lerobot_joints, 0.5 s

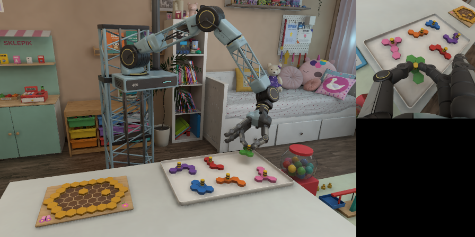R joints -28 62 6 83 115 -66 43, 792 211 84, 32 -70 -63, -85 -50 13, 9, tips 0 -17 175, 30 103 174, 0 15 177, -30 103 174. Torso joints 551. Camera 1459 -605 541, -79 52 -32, 54 84 2
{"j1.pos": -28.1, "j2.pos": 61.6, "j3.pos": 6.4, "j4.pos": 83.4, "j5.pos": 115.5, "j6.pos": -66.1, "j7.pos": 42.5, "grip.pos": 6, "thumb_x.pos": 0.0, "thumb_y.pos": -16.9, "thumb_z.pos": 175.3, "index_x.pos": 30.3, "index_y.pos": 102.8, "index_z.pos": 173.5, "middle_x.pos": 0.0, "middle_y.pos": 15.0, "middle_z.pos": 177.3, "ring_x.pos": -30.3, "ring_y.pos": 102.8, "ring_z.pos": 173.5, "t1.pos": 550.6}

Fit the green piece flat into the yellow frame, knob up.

{"j1.pos": -26.9, "j2.pos": 57.0, "j3.pos": 4.4, "j4.pos": 92.9, "j5.pos": 108.2, "j6.pos": -59.1, "j7.pos": 45.0, "grip.pos": 0, "thumb_x.pos": 0.0, "thumb_y.pos": -3.3, "thumb_z.pos": 169.5, "index_x.pos": 30.3, "index_y.pos": 108.2, "index_z.pos": 169.7, "middle_x.pos": 0.0, "middle_y.pos": -4.6, "middle_z.pos": 168.0, "ring_x.pos": -30.3, "ring_y.pos": 108.2, "ring_z.pos": 169.7, "t1.pos": 550.7}
